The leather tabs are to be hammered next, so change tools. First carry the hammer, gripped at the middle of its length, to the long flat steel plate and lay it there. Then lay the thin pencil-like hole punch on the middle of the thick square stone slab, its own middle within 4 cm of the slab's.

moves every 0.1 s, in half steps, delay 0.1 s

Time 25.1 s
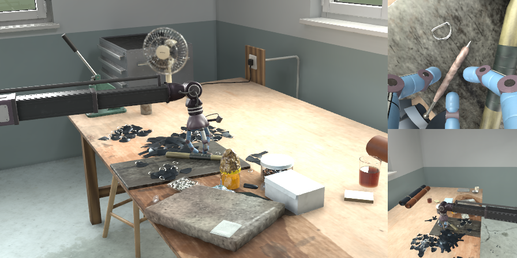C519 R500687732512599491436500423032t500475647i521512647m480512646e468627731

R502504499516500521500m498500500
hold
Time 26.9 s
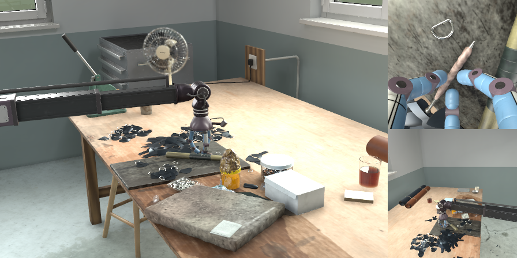C519 R500688732501600499436500423016t500485647i513507647m484509647e476626725

Rt500500499i494497499m504498500
Rt500499499i494496499m505497500
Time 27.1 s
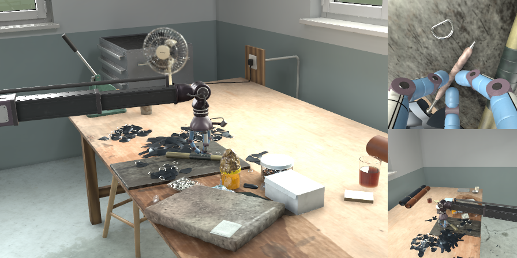C519 R500688732501600499436500423011t500487647i511506648m487508647e476626725

R500502500i494496499m505497500
Ri495497499m505497500
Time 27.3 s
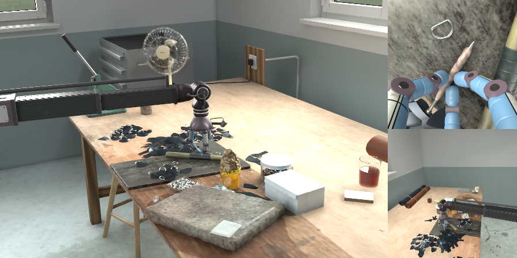C519 R500688731501600499436500423008t500486647i508505647m489507647e476626725

Rm505497499
Ri498498499
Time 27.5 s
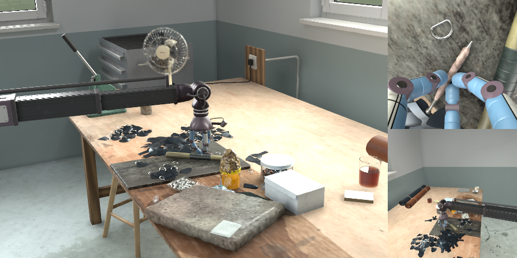C519 R500688731501600499436500423006t500485647i506504647m491505647e476626725

Rt500504499i494496497m505497497
Rt500506497i491495494m507496495
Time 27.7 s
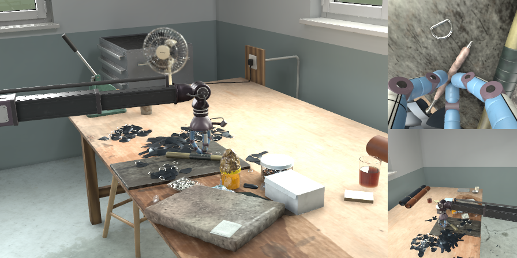C519 R500688731501600499436500423005t500485647i506504648m492505647e476626725

hold
Rt500506498i491495495m507496496
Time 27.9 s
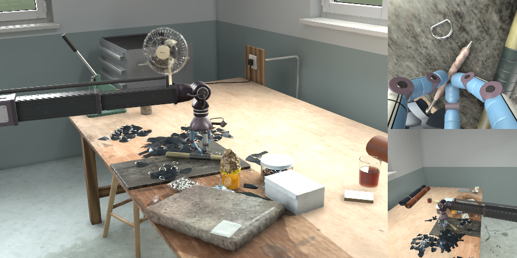C519 R500688731501600499436500423003t500485647i506503647m493504647e476626725

hold
hold
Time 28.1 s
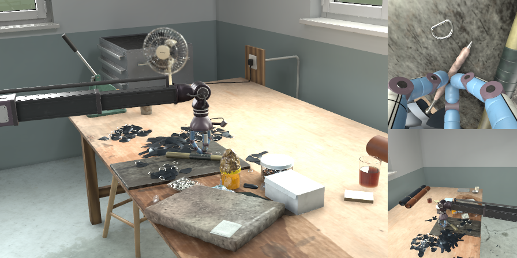C519 R500688731501600499436500423003t500486646i505503647m493504646e476626725

hold
hold
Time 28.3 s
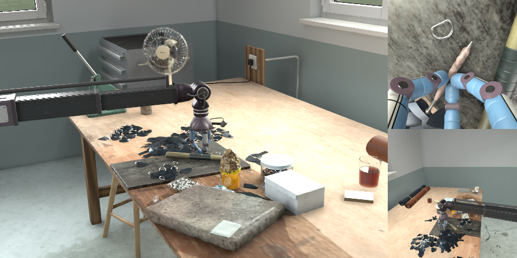C519 R500688732501600500436500423003t500486647i505503647m493504646e476626725

R500496500
R500484500e502484499
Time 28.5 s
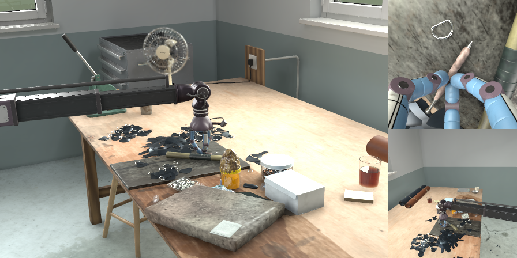C519 R500688732501600500436500423003t500486647i505503647m493504646e476626725

R500466500e502466499
R500446500m508496496e502452499
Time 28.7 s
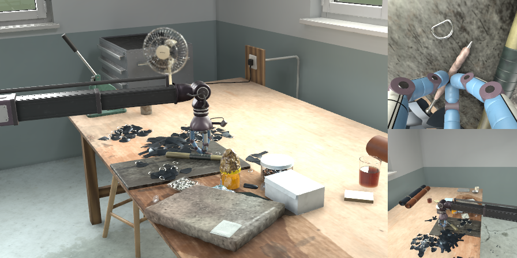C519 R500687732501600500436500423002t500487647i505503647m493504646e476626725

R500434500e502444499
R500430500e502442499
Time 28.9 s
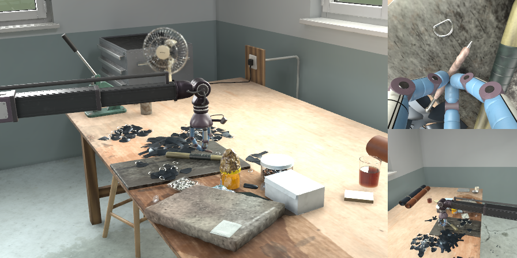C519 R500683732501600500436500423002t500487647i505503647m493504646e476622725

R500432500e502444499
R500442500e502444499
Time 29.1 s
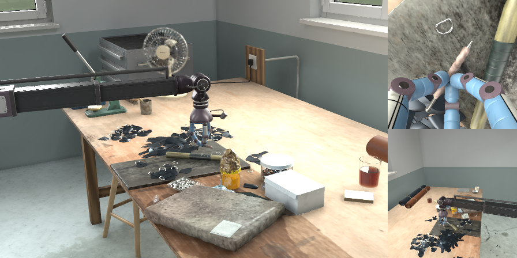C519 R500678732501600500436500423002t500487647i505503647m493503647e476617725

R500460500
hold
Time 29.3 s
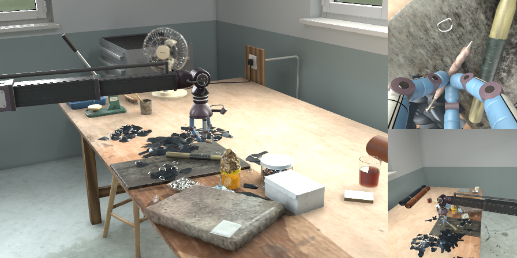C519 R500673732501600500436500423002t500487647i505503647m493503647e476612725

hold
hold
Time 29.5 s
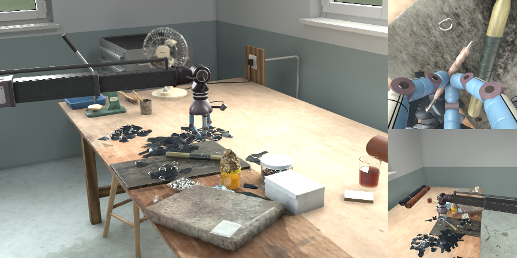C519 R500671732501600500436500423002t500487647i505503647m493503647e476609725

hold
hold
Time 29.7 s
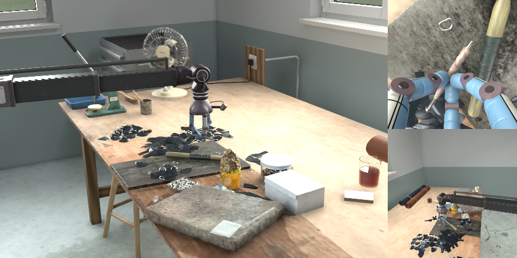C519 R500671732501600499436500423002t500487647i505503647m493503647e476609725

hold
hold
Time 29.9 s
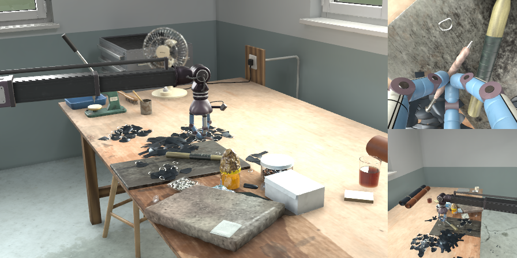C519 R500671732501600499436500423002t500487647i505503647m493503647e476609725

hold
hold
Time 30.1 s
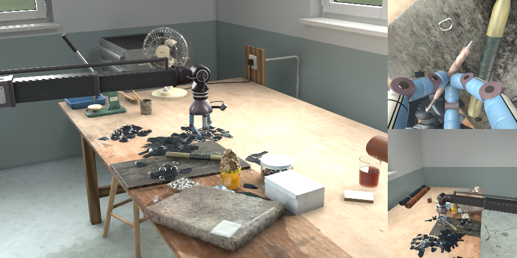C519 R500671732501600499436500423002t500487647i505503647m493503647e476609725

R492500486500502500500
R485500469500504500500
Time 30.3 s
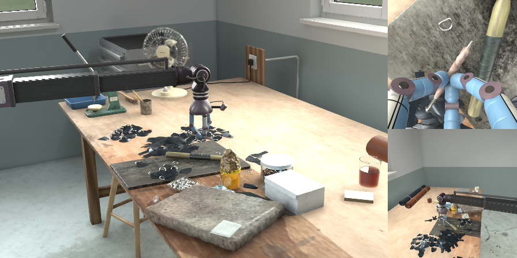C519 R500671732501600499436500423002t500487647i505503647m493503647e476609725

R474500446500506500500
R468500426502508499500
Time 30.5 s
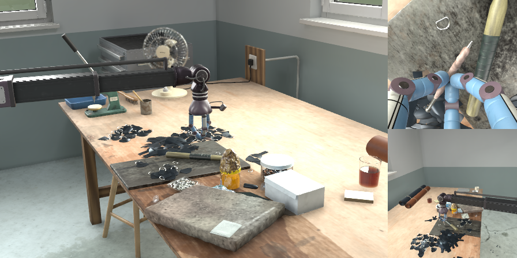C519 R499671730501600499435500424002t500487647i505503647m493503647e475609723

R461500403502512499500
R456500385502514499500
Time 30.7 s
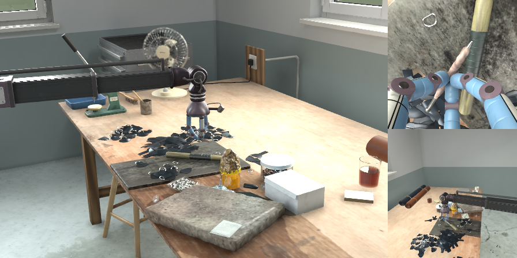C519 R497671724501600500434500425002t500487647i505503647m493503647e472609718

R457500375499514498500
R459500371499514498500
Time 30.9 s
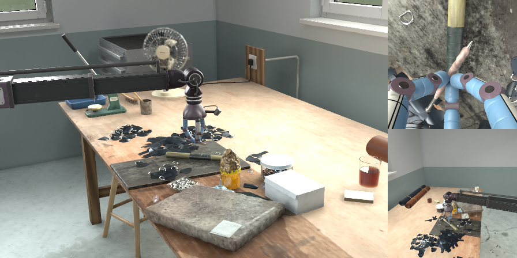C519 R493671715501600500431501428002t500487647i505503647m493503647e468609709

R465500368499514498500
R471500367500514500500
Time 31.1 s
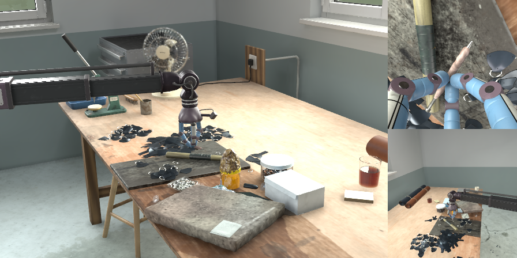C519 R490671704502600500428501431002t500487647i505503647m493503647e464609700

R477500366499516498500
R483500365499516498500
